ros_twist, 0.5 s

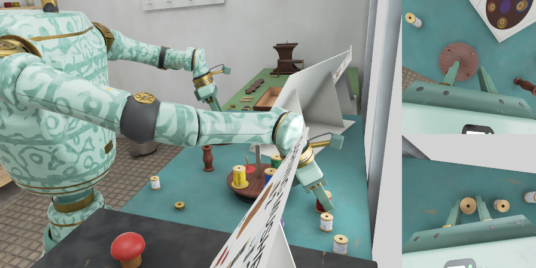R 727 -187 28, 46 4 -89, 8 -100 0, 31. L 468 242 100, 33 0 -95, -1 -100 0, 44. Base. Camera 555 -850 472, -13 92 -37, 99 11 -9

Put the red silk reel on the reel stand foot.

right_twist: {linear: {x: -0.032, y: 0.064, z: 0.106}, angular: {x: 0.00, y: 0.00, z: 0.05}}
right_gripper: {position: 0.028}
left_twist: {linear: {x: 0.000, y: 0.000, z: 0.000}, angular: {x: 0.00, y: 0.00, z: 0.00}}
left_gripper: {position: 0.044}
cmd_vel: {linear: {x: 0.000, y: 0.000}, angular: {z: 0.000}}
